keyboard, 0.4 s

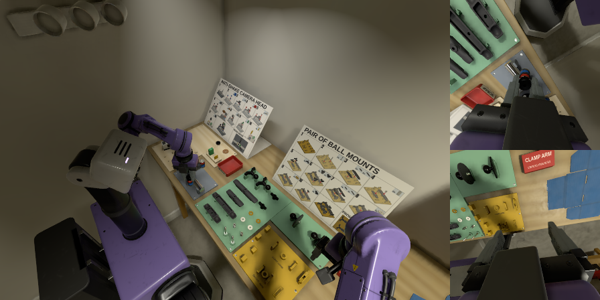R 260 583 152, 0 100 0, 61 0 -79, 94. L -168 701 551, 0 100 0, -99 0 13, 25. Base. Camera 811, -1 70 71, 100 2 0

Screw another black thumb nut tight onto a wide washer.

L> e48 x5
